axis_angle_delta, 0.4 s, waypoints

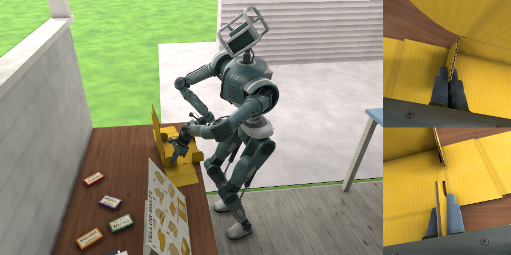R 365 -107 801, 85 -1 -53, -2 -100 0, 2. L 483 126 822, 47 -1 -88, -2 -100 0, 2. Base. Camera 741 1298 1839, -25 -79 -56, -95 30 0

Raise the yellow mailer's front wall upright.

right position: 0.9 -0.2 -0.2; rotation: 0.01 1.00 0.00 11.3; gripper: 0.0
left position: 0.0 0.1 -0.5; rotation: 0.38 0.90 0.19 0.7; gripper: 0.0
base: 0.0 0.0 0.0
